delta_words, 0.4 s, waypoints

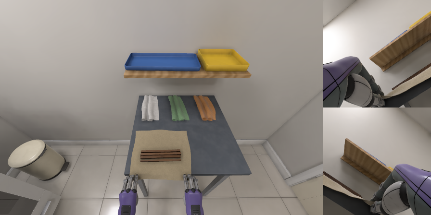R 109 614 172, -1 37 93, 0 -93 37, 0, tips 14 42 125, 21 52 126, 4 50 125, -12 47 121. L -116 615 171, -1 37 93, 0 93 -37, 0, tips 14 -39 126, 20 -51 126, 4 -49 126, -13 -47 122. Base. Head 0 45. Camera 620, 0 70 71, 100 0 0

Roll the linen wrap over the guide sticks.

R up 1 tipaway 0t503517494i499489496m500496498r500501500 L up 2 tipaway 0 open 1t502478492i500512495m501506496r500500500 B501500500 E500498
